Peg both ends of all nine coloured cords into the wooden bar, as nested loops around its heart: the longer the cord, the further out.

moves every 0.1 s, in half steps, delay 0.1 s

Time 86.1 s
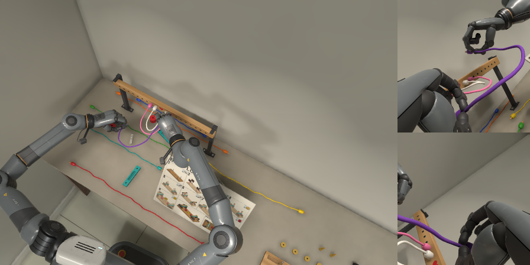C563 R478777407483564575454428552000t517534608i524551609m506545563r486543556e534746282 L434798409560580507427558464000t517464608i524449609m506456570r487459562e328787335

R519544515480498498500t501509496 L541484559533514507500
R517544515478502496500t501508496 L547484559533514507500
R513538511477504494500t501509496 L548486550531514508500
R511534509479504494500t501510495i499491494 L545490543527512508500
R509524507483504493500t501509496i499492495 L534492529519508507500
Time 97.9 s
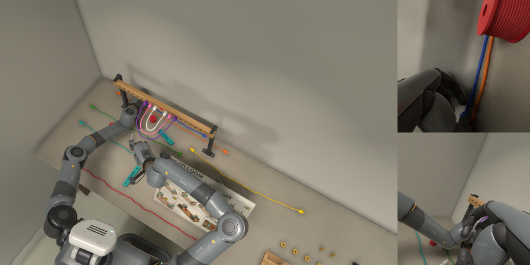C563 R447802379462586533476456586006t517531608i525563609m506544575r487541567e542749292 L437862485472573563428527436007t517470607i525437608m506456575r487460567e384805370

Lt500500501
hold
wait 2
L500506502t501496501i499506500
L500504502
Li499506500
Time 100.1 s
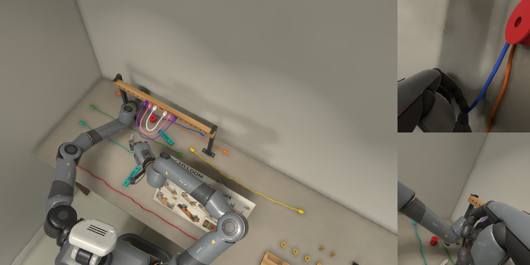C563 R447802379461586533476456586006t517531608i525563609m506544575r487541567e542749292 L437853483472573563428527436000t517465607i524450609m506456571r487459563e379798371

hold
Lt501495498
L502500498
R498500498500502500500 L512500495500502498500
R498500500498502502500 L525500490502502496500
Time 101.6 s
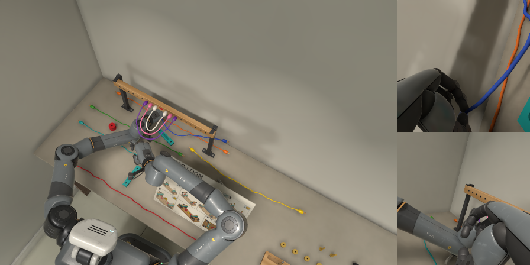C563 R447804379455586525491468594006t517531608i525563609m506544575r487541567e541751294 L470851458505576564419541458000t517465608i524450609m506456571r487459563e375801370

R496508498489510511500 L457468417492534495500
R496508498489510509500 L440464424492530497500
R498508498491510509500 L427460433490526501500
R498506498491508509500 L421454440492526501500
R498506498491508509500 L418448446492524501500
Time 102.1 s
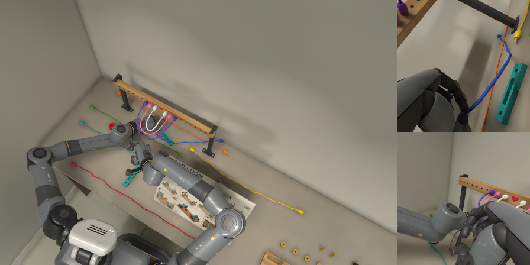C563 R445806378449583521504478597006t517531608i525563609m506544575r487541567e541753296 L459842435525580555412542479000t517465607i524450609m506456571r487459563e351792362

R496506498493508509500 L416446452492520503500
R496508498492508507500 L419440458494518502500
R498508498492508507500 L421436460494518500500
R498508500493508509500 L421432464496518500500
R498508500493508509500 L425426466496516502500
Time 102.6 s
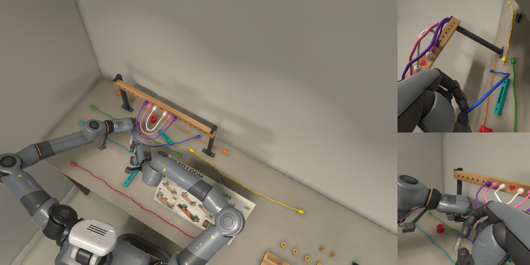C563 R444807378444581518512486598006t517531608i525563609m506544575r487541567e540754297 L440828423533583546409540493000t517465607i524450609m506456571r487459563e334775346

R498510500493508509500 L429420469496514502500
R498510500493508509500 L436414471498514500500
R498510500493508509500 L444410474500514500500
R498510500493510509500 L452404476502512500500
R498512500493510509500 L466398479502510498500
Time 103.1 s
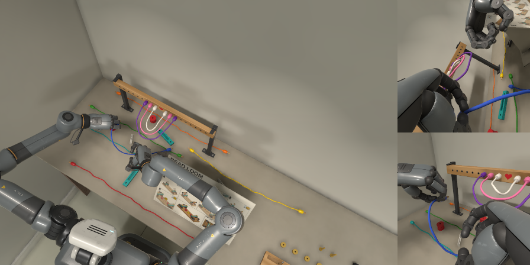C563 R443810378438577517521495598006t517531608i525563609m506544575r487541567e540757299 L420805413538584539408539507000t517465607i524450609m506456571r487459563e328759329

R498512498493510511500 L481396481504510498500
R498514500493510513500 L497396486508508497500
R498514502493510511500 L511398487510506495500
R498516502493512511500 L527398490512504493500
R498516500493512513500 L539404491513502491500m500500499r500500499
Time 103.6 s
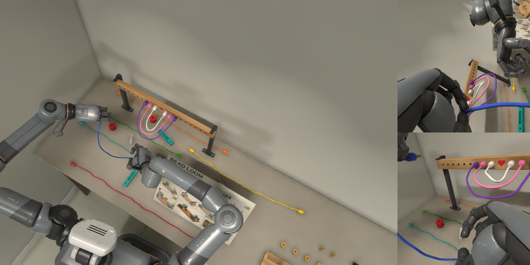C563 R442814378433572518530504595006t517531608i525563609m506544575r487541567e541760300 L417777407543580541410540517000t517465607i524450609m506456571r487459563e328753321

R498516500493510513500 L547406490517502489500m500500498
R500516500493510513500 L551408490519502488500r500500498
R500518502493512515500e500512504 L551410488521500486500
R498518502493512515500e500514504 L551410484523500484500
R500516502493510513500 L546408478525502482500
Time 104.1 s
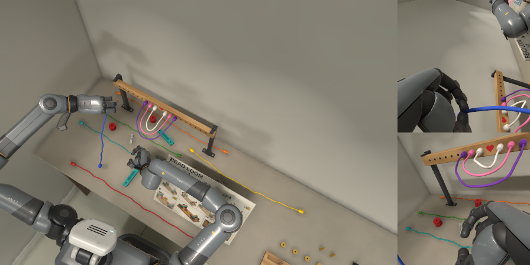C563 R442818379426564521539515591006t517531608i525563609m506544575r487541567e541764302 L430751405552568552415546525000t517465607i524450609m506456569r487459561e329755327

R500518502493510513500 L540410477527502480500r500500501
R502516502495510512500 L536420477525504480500
R502514500497508512500 L532434477521504482500
R500510502499506508500 L525454484515502487500
R500506502498504504500 L515472489507502491500
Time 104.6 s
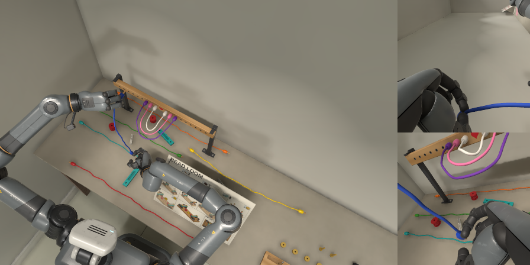C563 R442822379421556525545525586006t517531608i525563609m506544575r487541567e542770302 L441727399563545564424552538000t517465607i524450609m506456569r487459562e331759335

L508486495504502496500
Lr500500499
hold
Lm500500499
hold
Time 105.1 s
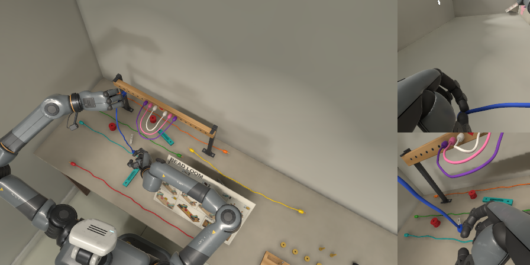C563 R442823380420555526546527585006t517531608i525563609m506544575r487541567e542771302 L443723398565540565426554541000t517465607i524450609m506456569r487459561e332760337

hold
hold
hold
hold
hold
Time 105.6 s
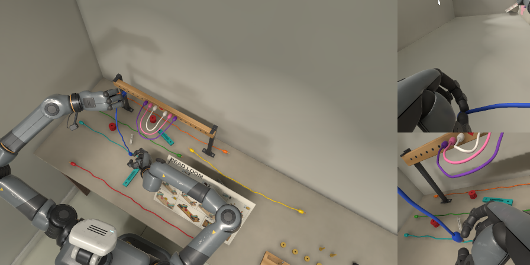C563 R442823380420555526546526585006t517531608i525563609m506544575r487541567e542771302 L443724398565540565426554541000t517465607i524450609m506456568r487459561e332760337

hold
hold
hold
hold
hold
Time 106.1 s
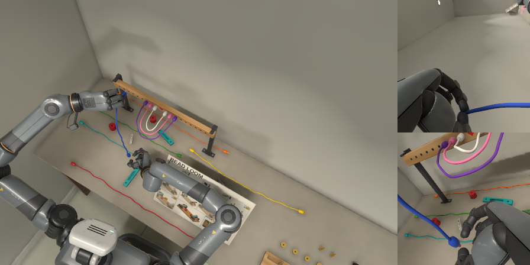C563 R442823380420555526546526585006t517531608i525563609m506544575r487541567e542771302 L443724398565540565426554541000t517465607i524450609m506456568r487459561e332760337

hold
hold
hold
hold
hold
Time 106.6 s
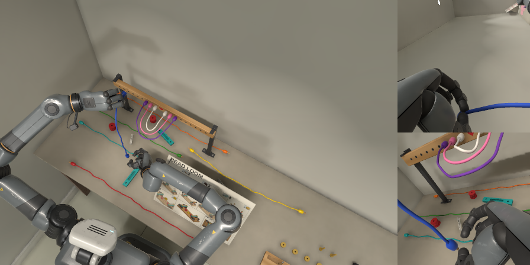C563 R442823380420555526546526585006t517531608i525563609m506544575r487541567e542771302 L443724398565540565426554541000t517465607i524450609m506456568r487459561e332760337

hold
hold
hold
hold
hold
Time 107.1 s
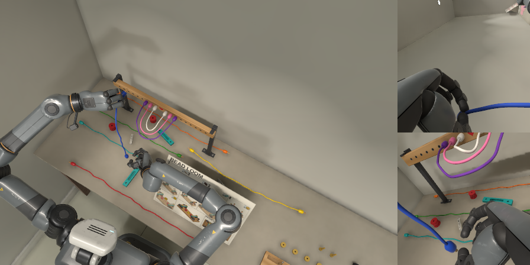C563 R442823380420555526546526585006t517531608i525563609m506544575r487541567e542771302 L443724398565540565426554541000t517465607i524450609m506456568r487459561e332760337

hold
hold
R494500502502500500500
R488500507504500498500
R487498509504500496500
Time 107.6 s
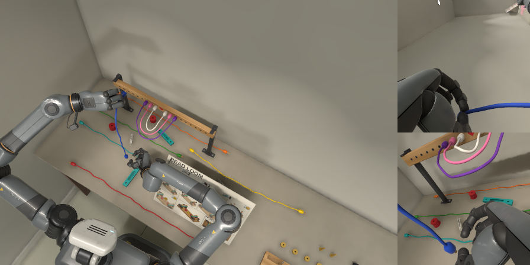C563 R441823380420554526546526585006t517531608i525563609m506544575r487541567e542771303 L443724398565540565426554541000t517465607i524450609m506456568r487459561e332760337

R487498509504500496500
R490498507
L500500498
hold
hold
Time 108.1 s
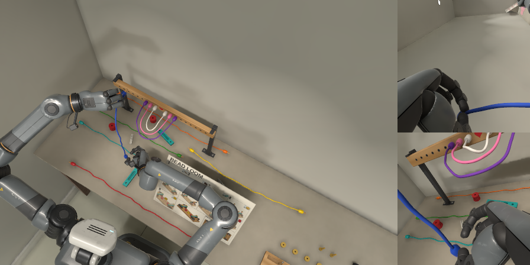C563 R439823382422556528546523586006t517531608i525563609m506544575r487541567e539771305 L443724398565540565426554541000t517465607i524450609m506456568r487459561e332760337

hold
R490500501500498502500
R480500502
R476502504
R476500506
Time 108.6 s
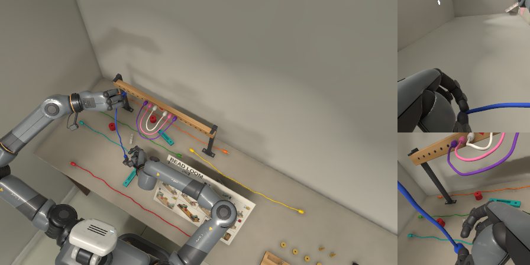C563 R436823382421555527545523586006t517531608i525563609m506544575r487541567e538772306 L443724398565540565426554541000t517465607i524450609m506456568r487459561e332760337

hold
R496500500
R500500498
hold
hold
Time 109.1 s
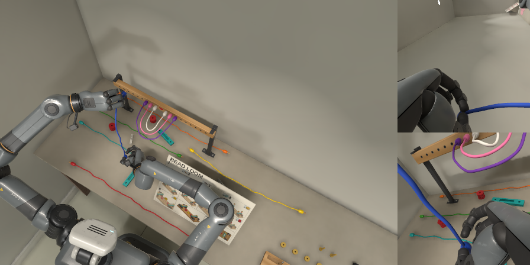C563 R434823383421555527545523586006t517531608i525563609m506544575r487541567e536773309 L443724398565540565426554541000t517465607i524450609m506456568r487459561e332760337

Rt500502500i500498500
Rt500504500i500495500
hold
Rt500503500i500495500
Rt500503500i500495500
Ri500495500
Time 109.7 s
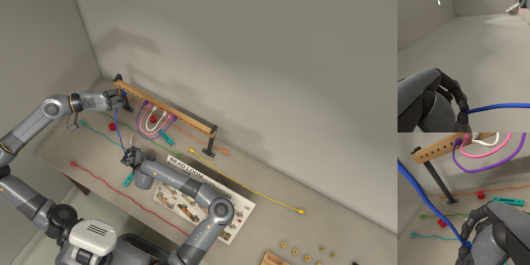C563 R434823383421555527545523586000t517534608i525558609m506544575r487541567e536773309 L443724398565540565426554541000t517465607i524450609m506456568r487459561e332760337

Rt500503500i500495500
Rt500501500i500495500
Rt500499499i499495499
R500500500i499494498
Rt501504498i500497498
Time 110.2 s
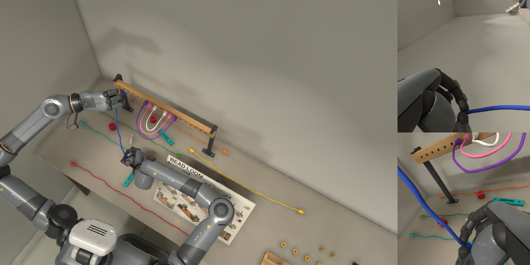C563 R434823383421555527545523586000t517534609i524552610m506544575r487541567e536773309 L443724398565540565426554541000t517465607i524450609m506456568r487459561e332760337

Rt501509497i500495496m500500497r500500497
Rt501510497
Ri500494496m500500497r500500497
Rm500500497r500500497
Rt501508496m500500497r500500497
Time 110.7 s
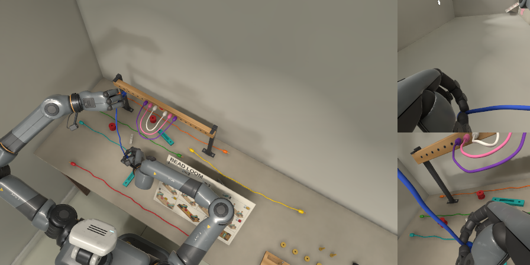C563 R434823383421555527545523586000t517536608i524551609m506544571r487541564e536773309 L443724398565540565426554541000t517465607i524450609m506456568r487459561e332760337

Rm500500497r500500497
Ri499493496m500500497r500500497
Rt501509496m500500497
Ri499492495m500500497r500501497
Rm500500497
Rm500501498
Rt501510495r500501499
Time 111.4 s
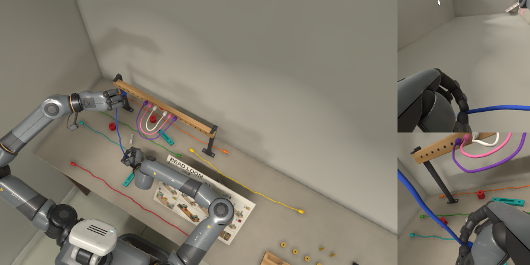C563 R434823383421555527545523586000t517536608i524551609m506544565r487542557e536773309 L443724398565540565426554541000t517465607i524450609m506456568r487459561e332760337

Ri499491494m500501499
R504496500502498498500 L502500500
R508492497506494496500 L506502500498500500500
R513486493512490493500t502511495 L510506497496500500500
R517480491517486489500i499490494 L514510495496502500500
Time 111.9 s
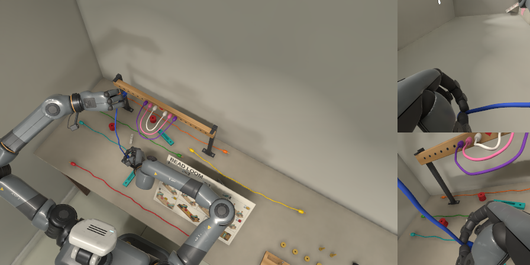C563 R435822382421556526543519588000t517536608i524551609m506545563r486543557e537772308 L444724398565541564426554540000t517465607i524450609m506456568r487459561e332761338

R519470486521482484500 L518514497494502498500
R521462484525480484500t502511494 L520518498492502499500
R519456483525478484500t502512494i499490493 L518522501492500501500
R517452483525480482500i499489493e515456467 L518522503492500501500
R517448483527482480500e513454465 L517522507492502501500
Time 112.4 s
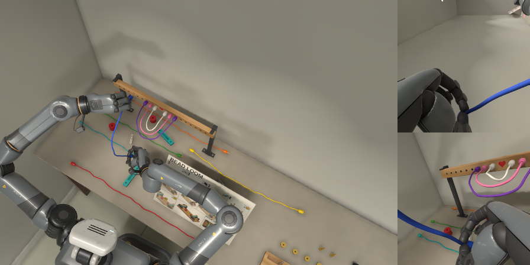C563 R440812379426562525528494596000t517537608i524550609m506545563r486543557e542765300 L449729397566545561427557537000t517465607i524450609m506456568r487459561e333762341

R519446484527482480500t502512494e515460461 L513524513490502501500
R521448488527482482500e513462459 L509528517490500503500
R525446492527484482500t502513493i499489492e509460459 L508530521490500503500
R530448498527486480500e507458457 L506530526490500501500
R535450505526488478500t502513493i499488492 L502534532488498501500
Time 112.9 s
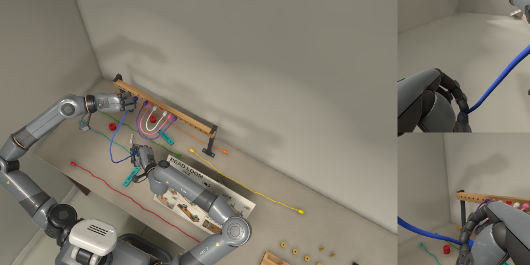C563 R446799375433568530510469594000t517537608i524550609m506545563r486543557e546753290 L452736401566550556426559533000t517465607i524450609m506456568r487459561e336764345

R539454513526488476500t502513493 L499538536488498503500
R546458519526490474500 L497544540488498503500
R552466526524492472500t502514493i499488492 L495552544486498503500
R557472534522494472500 L494558549486498505500
R562480543520496470500 L492566551486498505500
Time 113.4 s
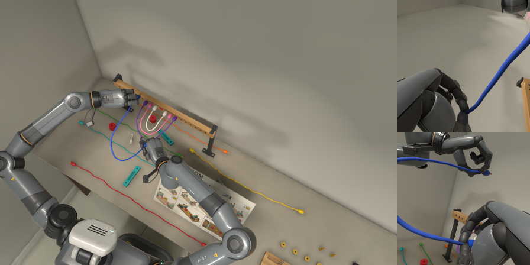C563 R459787381448574543488445582000t517538607i524550608m506545563r486543557e545742279 L451749413563559550424561524000t517465607i524450609m506456568r487459561e338768349

R566490549518496469500 L490576551484498505500
R564502553515498467500 L488584549486498505500
R565512557511500465500 L488590547486498505500
R563520559507500465500 L487596545486496505500
R557526560505500465500 L487596541486496505500
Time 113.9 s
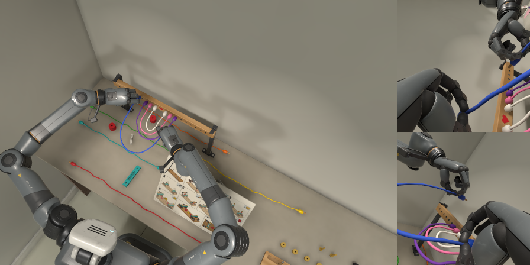C563 R478787395471580552468440574000t517538607i524550608m506545563r486543557e535731279 L448772426560568542421560514000t517465607i524450609m506456568r487459561e340775353

R548530552504502468500 L489588533488498505500
R540528545502502474500 L490574527490498505500
R528522530501502482500 L493552517492498503500
R517514517499502488500 L497530508496498502500
R507506508500502494500 L498514502
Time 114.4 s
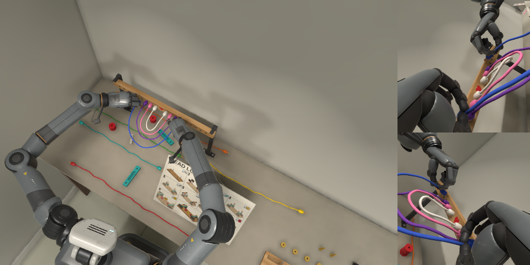C563 R489794408491584554455448573000t517538607i524550608m506545563r486543557e525728289 L446792434556574536419558507000t517465608i524450609m506456568r487459561e342783356

hold
hold
L500498500
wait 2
R502502500498502504500 L500500500500498498500
R502504502497508508500 L500500500500494498500
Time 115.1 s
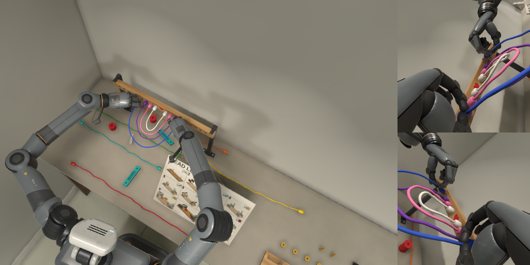C563 R490795408493584554455449573000t517538607i524550608m506545563r486543557e523727290 L445793434556575537419558507000t517465608i524450609m506456568r487459561e342783356

R502506502493512517500 L498502500502490500500
R502508502492514521500 L498502500502488500500
R502508502493514517500 L498502500502490498500
R502506502495510512500 L500502502502494498500
R500502500496504506500
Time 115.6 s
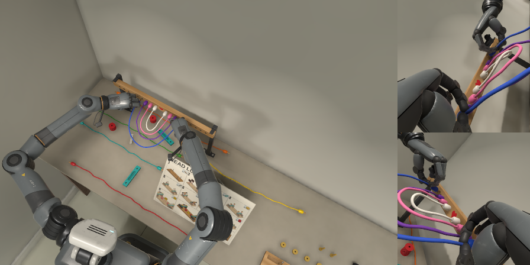C563 R490796409487585550470448580000t517538607i524550608m506545563r486543557e523728291 L445794434554573542419559501000t517465608i524450609m506456568r487459561e340783354

L500500500
hold
hold
R500506500502500502500 L500506500500498500500
R500512502504500504500 L502512504
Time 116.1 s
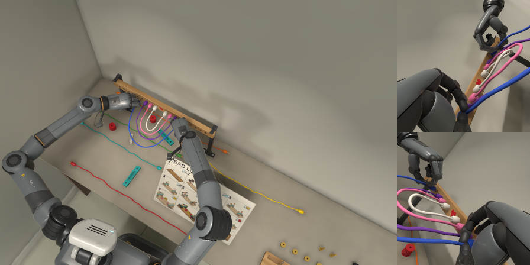C563 R490797409485586549473449581000t517538607i524550608m506545563r486543557e523728291 L445794434553573543419559500000t517465608i524450609m506456568r487459561e340783354

R504512506502500504500 L504510506
R507508508502500504500 L505506508
R503502508 L503504508500498500500
R505500508 L505502508
R505496508 L505498508
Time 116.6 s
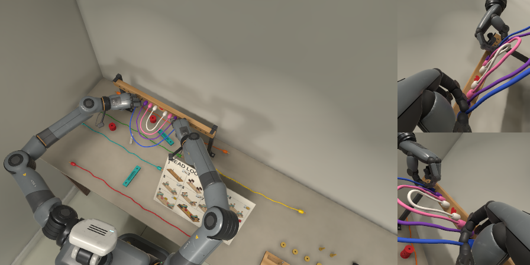C563 R491799410483584551474446580000t517538607i524550608m506545563r486543557e529733292 L446796436553573543419559499000t517465608i524450609m506456568r487459561e341784354

R505496508502500500500 L505498508
R505496508506502498500 L507500508
R509496509510506493500i499488491 L507502510
R509498509512506493500 L507502512
R509500509510506495500 L505504512m500500501
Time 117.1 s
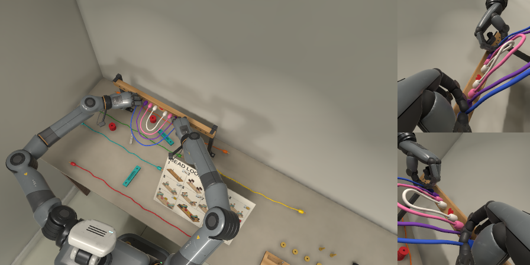C563 R492798412486583555474444579000t518538607i524550609m506545563r486543557e531736293 L447796438553573544419559499000t517465607i524450609m506456568r487459561e343785356

L505504512r500500501
R504498506
Lm500500501
Lr500500501
Lm500500501
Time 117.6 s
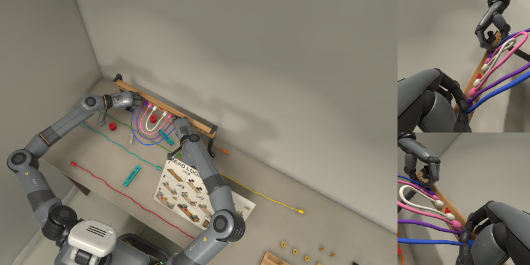C563 R493798413489581558475441577000t518538607i524550608m506545563r486543557e536741292 L447796438553573544419559499000t517466607i524451609m506456569r487459562e343785357

hold
Lm500500501
R507500510 L505504510
R513500517 L509508517
R520498523 L512510525
R524500528 L515514533
R522502528 L515516535
